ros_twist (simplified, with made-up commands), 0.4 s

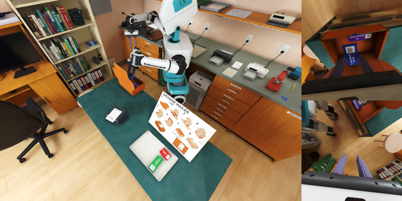R 439 -270 261, 0 0 -100, 100 0 0, 40. L 472 31 109, 33 31 -89, -68 74 1, 49. Base. Camera 259 1022 920, 1 -64 -77, -100 1 -2

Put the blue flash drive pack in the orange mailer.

right_twist: {linear: {x: 0.000, y: 0.000, z: 0.000}, angular: {x: 0.00, y: 0.00, z: 0.00}}
right_gripper: {position: 0.040}
left_twist: {linear: {x: 0.069, y: -0.046, z: -0.145}, angular: {x: 0.00, y: 0.00, z: 0.00}}
left_gripper: {position: 0.043}
cmd_vel: {linear: {x: 0.000, y: 0.000}, angular: {z: 0.000}}
